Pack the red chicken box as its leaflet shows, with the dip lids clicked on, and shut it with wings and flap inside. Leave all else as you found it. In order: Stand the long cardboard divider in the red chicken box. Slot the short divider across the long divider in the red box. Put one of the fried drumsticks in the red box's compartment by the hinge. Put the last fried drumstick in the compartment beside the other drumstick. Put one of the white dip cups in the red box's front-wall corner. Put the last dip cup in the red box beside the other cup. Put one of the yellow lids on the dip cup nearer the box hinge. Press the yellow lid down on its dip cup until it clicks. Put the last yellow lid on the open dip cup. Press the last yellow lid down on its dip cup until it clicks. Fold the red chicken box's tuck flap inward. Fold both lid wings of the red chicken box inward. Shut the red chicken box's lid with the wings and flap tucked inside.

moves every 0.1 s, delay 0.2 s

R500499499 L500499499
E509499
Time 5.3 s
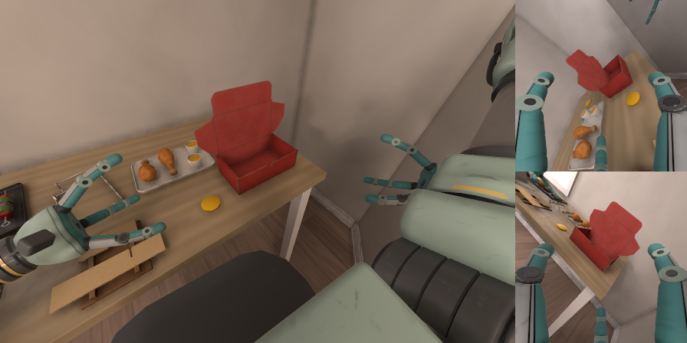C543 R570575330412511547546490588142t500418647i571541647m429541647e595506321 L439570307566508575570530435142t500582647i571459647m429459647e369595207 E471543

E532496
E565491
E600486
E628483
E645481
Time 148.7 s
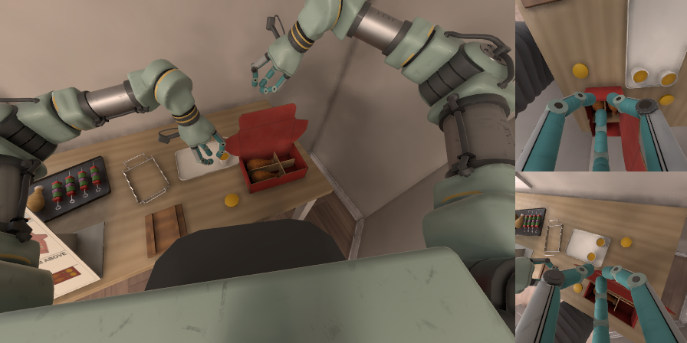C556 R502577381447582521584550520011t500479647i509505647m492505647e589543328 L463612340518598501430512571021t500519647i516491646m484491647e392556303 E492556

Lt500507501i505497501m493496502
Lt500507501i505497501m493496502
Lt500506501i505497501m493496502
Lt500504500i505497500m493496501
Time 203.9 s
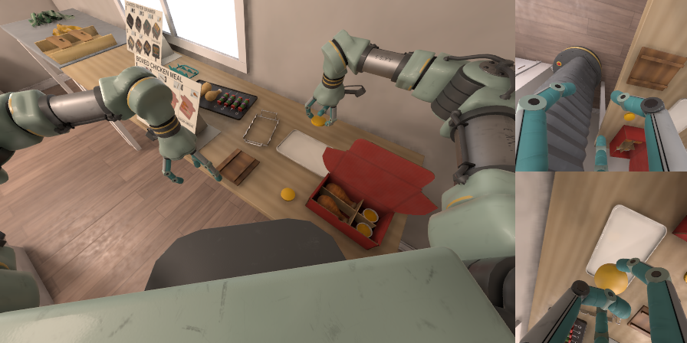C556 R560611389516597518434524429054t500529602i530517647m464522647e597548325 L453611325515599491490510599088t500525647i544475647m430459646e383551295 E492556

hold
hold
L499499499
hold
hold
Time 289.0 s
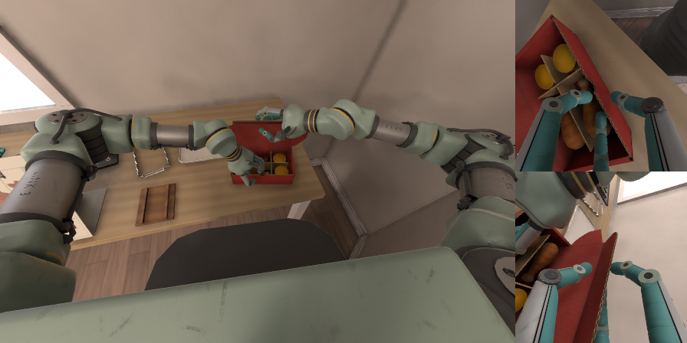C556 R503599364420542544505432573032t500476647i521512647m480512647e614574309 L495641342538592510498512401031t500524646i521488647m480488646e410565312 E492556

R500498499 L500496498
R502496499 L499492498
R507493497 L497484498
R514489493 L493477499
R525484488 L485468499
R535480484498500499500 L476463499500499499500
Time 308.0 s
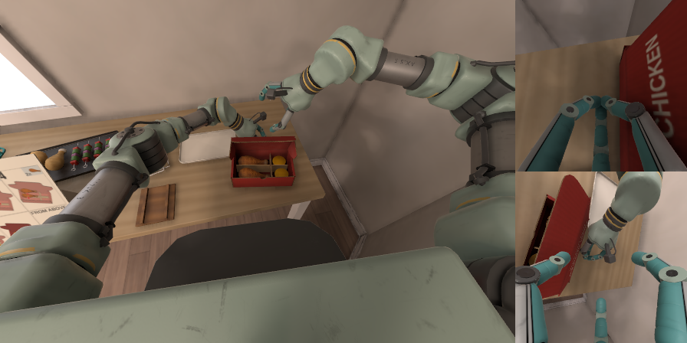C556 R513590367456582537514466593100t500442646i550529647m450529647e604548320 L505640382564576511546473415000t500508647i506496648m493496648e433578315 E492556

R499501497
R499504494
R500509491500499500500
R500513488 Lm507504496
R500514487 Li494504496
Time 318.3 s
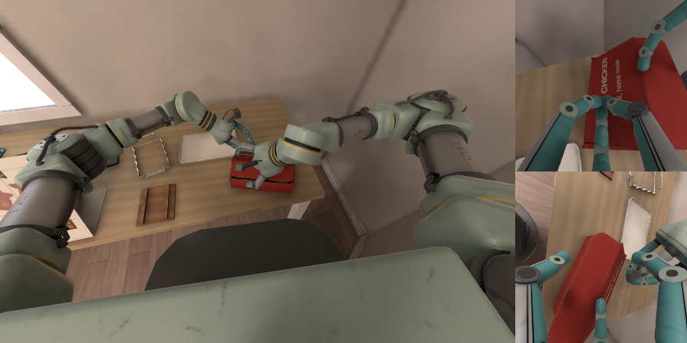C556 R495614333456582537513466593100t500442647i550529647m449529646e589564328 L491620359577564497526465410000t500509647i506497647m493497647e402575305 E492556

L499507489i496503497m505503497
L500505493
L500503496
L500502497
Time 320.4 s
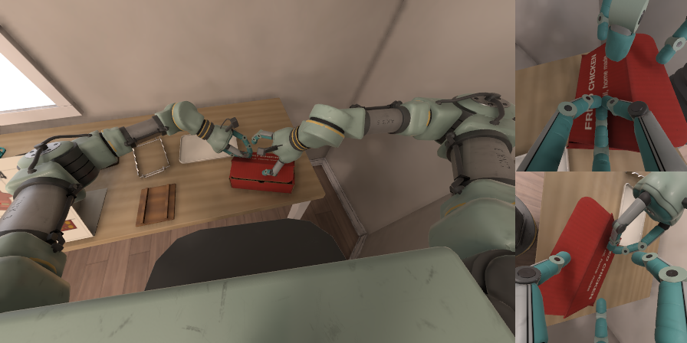C556 R508612342456582536513466593101t500442647i550529647m449530647e604561320 L490624353577564497525465410000t500509646i507497646m494497646e398577302 E492556

R501515503
R501515505
R501514507
R501512507
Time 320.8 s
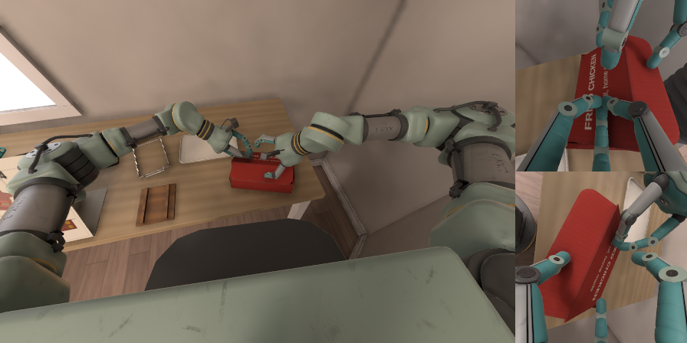C556 R509617343456582536513466593101t500441647i550529647m449530647e605564319 L490624353577564497525465410000t500509646i507497646m494497647e398577302 E492556

R500509506t500503500
R500505504
hold
Rt500503500
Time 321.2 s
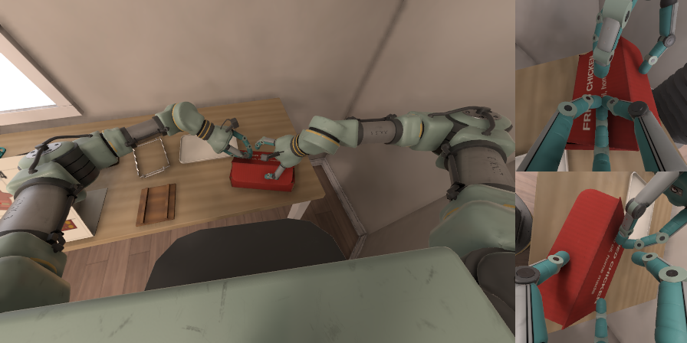C556 R510621345456582536513466593102t500440647i550529647m449530647e605566318 L490624353577564497525465410000t500509646i507497646m493497647e398577302 E492556

hold
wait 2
Rt500503500 L500496503
L500495509
Rt500504500 L503495519501499501500
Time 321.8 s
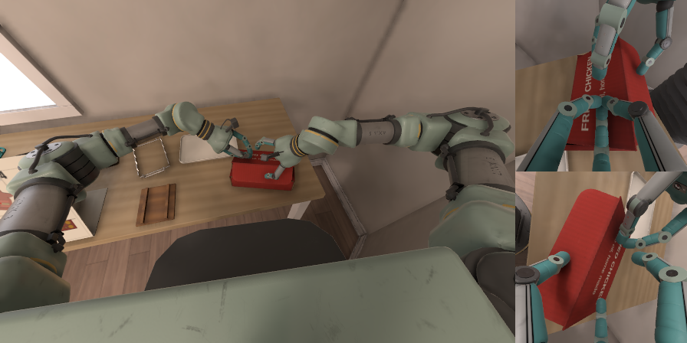C556 R510622346456582536513467593101t500441646i550529647m449530647e605567318 L490624353577564497525465410000t500509646i507497646m493497647e398577302 E492556

L506499528501498502500
L511504535502498504500
L515509539502497505500
L517512540503497506500
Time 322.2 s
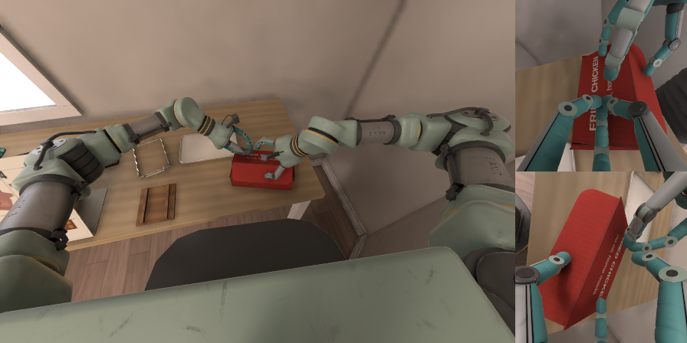C556 R510622346456582536513466593101t500442646i550529647m449530647e605567318 L491623358576564497526466410000t500509646i507497646m493497647e401576305 E492556

L518514539503496506500m503502498
L520516533503496506500
Rt500503501 L522519526503496506500
L525523517503496506500
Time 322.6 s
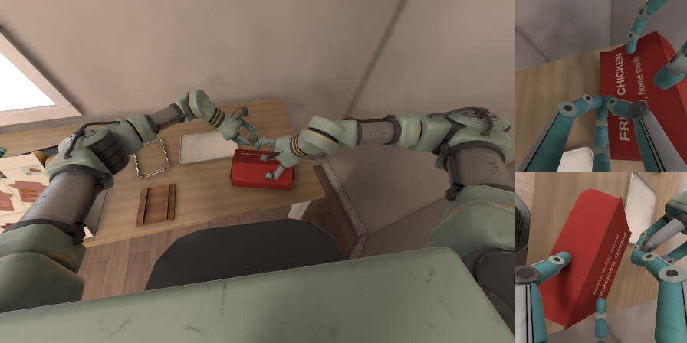C556 R510622346456582536513466593101t500442646i550529647m449530647e605567318 L495627371573569501530469410000t500509646i507497646m493497647e414575311 E492556

L526525510503496506500
L523524501503496505500
Rt500502500 L518520495i496504498
L511515489
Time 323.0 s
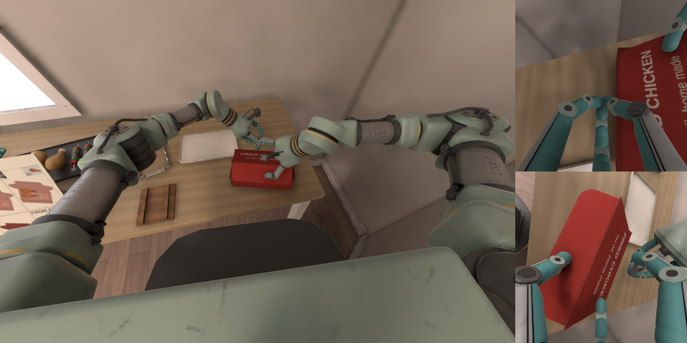C556 R510622345456582536513466593100t500442647i550529647m449530647e605567318 L503634379568573506536474411000t500509646i507497646m493497647e428577315 E492556

L505510487
L501505488
L499502490m504503497
hold
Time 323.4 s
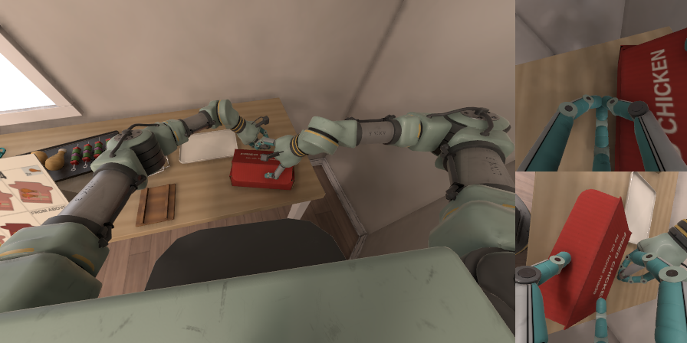C556 R510622346456582536514466593100t500442647i550529647m449530647e605567318 L508641377566575508539476411000t500509646i506497647m493497647e431580314 E492556

Rt500501500
Lt500490494i487509491m513508491
Lt500483490i478514483m522513483
Lt500480487i475515478m525515479
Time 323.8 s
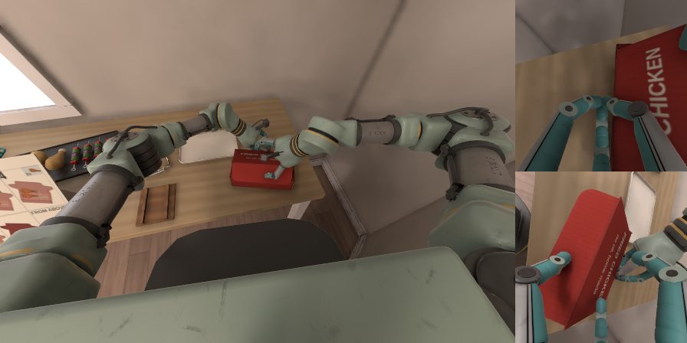C556 R510622345456582536513466593101t500442647i550529647m449530647e605567318 L508641375566575509539476411000t500508646i506497647m493497646e429580314 E492556

Lt500486491i482511485m518511486
R499499500 Lt500493496i490506493m510506493
R499499501 Lt500500499i498502499m502501499
R499499504 Li498501499m502501499
R500499507t500502500
R500499510 Lt500492496i488507492m512506492
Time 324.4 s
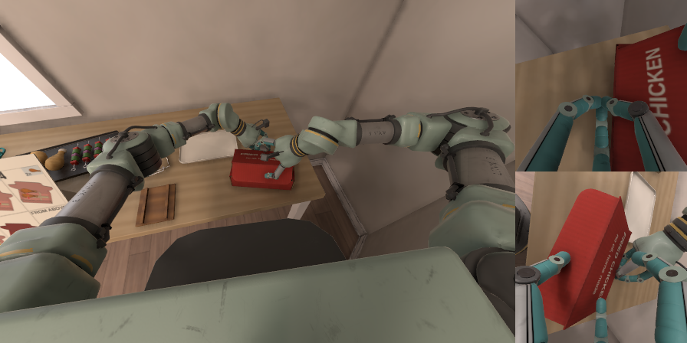C556 R510622346456582536514467593101t500441647i550529647m449530647e605567318 L508641375566575509539476411000t500508645i506497646m493497646e429580314 E492556

R500500511t500504500 Lt500485490i479512483m521512483
R500500512t500506500 Lt500482488i476514479m524514479
R500501512 Lt500488492i483510486m517509487
R500501511t500509501 Lt500507502i504498502m495497502
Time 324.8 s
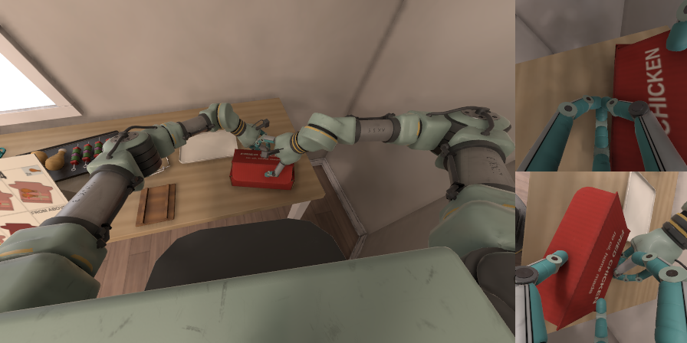C556 R510622348456582536513467593104t500438646i550529647m449530647e605566318 L508641375566575509539476411000t500507644i505497645m494497645e429580314 E492556

R500501509t500510501 Lt500506502m496497502
Rt500512501 Li503498502m496497502
Rt500513501 Lt500505502m499499501
Lt500504502i499500500
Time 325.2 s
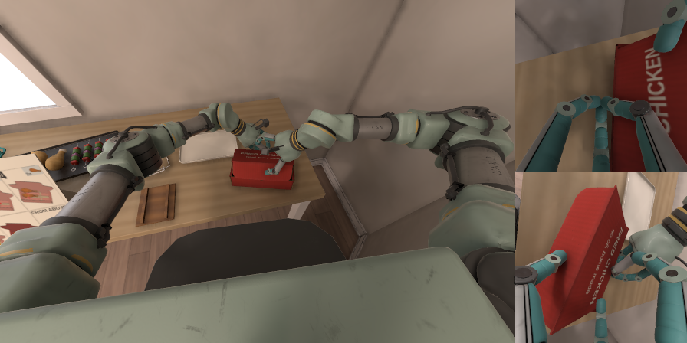C556 R510623351456583535513467594104t500437646i550529647m449530647e605567318 L507641376566575509539477411002t500508644i508495647m491495646e429580314 E492556

Rt500511500 Li498501500m502501500
R499499502t500510500 L500499496t500504501i497502497m503502497
Rt500510500 Lt500496497i487508490m513508491
Lt500489492i479513482m521512483
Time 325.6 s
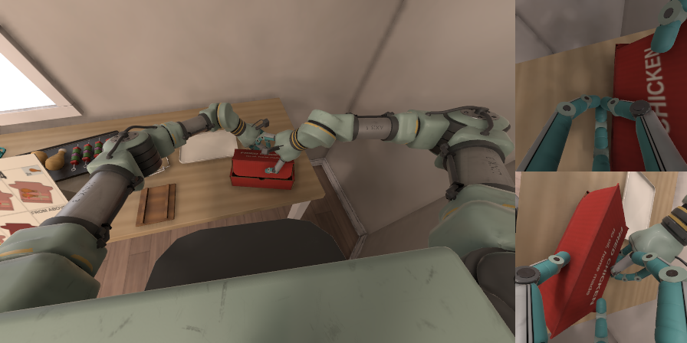C556 R510623351456582535513467593101t500442647i550529647m449530647e605567318 L508641375566575509539477411002t500508644i508495647m491495647e429580314 E492556

Rt500508500 Lt500487491i478513481m522513482
Lt500491495i483510487m517510488
Rt500506500 Lt500498499i490505494m509505494
Lt500505502i499500499m501500499
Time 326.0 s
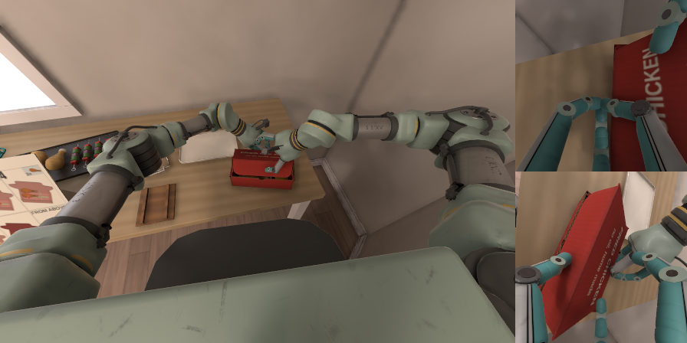C556 R510623352456582535513467593099t500444646i550529647m449530647e604567319 L508641375566575509539476411000t500506642i505497644m494497644e429580314 E492556

Lt500506503i500499501m499499501
Rt500505501
Lt500498499i490505494m509505494
Rt500504501 Lt500491494i481511485m519511486
Rt500504500 Lt500488491i478513481m522512482
Lt500491494i482510485m518510486
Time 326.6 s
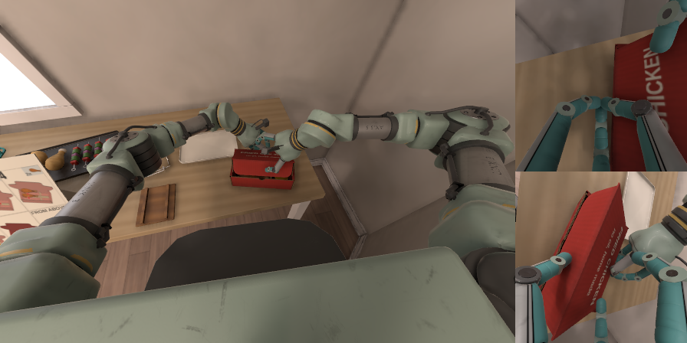C556 R510623352456582535513467593100t500444647i550529647m449530647e605567318 L508641375566575509539476411000t500508643i506496645m493496645e429580314 E492556

Lt500498499i490506493m510505494
Rt500503500 Lt500504502i499501499m501501499
Lt500507503i502499501m498499501
Lt500503501i498502498m502501498
Rt500503500 Lt500495497i488508491m512507491
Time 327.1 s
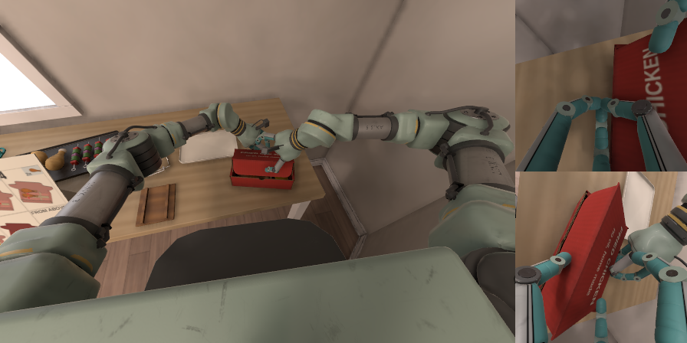C556 R510623352456582536513467593100t500443647i550529647m449530647e604567318 L508641375566575509539476411000t500507642i506497644m493497644e429580314 E492556

Lt500488492i479513482m521512483
Lt500489493m519511484
Lt500495497i487507490m512507491
Lt500502501i495503497m504502498
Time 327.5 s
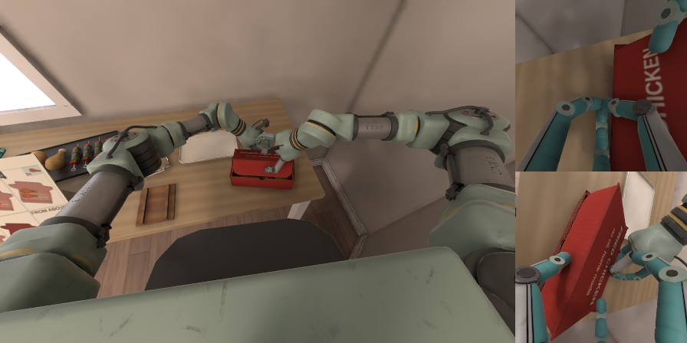C556 R510623352456582536513467593100t500443646i550529647m449530647e604567318 L508641375566575509539476411000t500507641i505497643m494497643e429580314 E492556

Lt500508504i503498502m497498502
Rt500503501 Lm497498502
Lt500500499i493504496m507504496
Lt500491495i482510487m517510488
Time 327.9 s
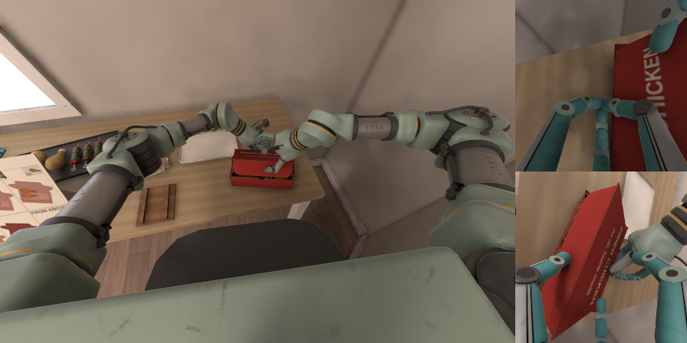C556 R510623352456582536513467593101t500442646i550529647m449530647e604567318 L507641375566575509539477411001t500509642i507496644m492496644e429580314 E492556

Rt500503500 Lt500488493i479512483m521512484
Lm519510485
Lt500493496i485509488m515508489
R499500501 Lt500499500i492505495m507504495
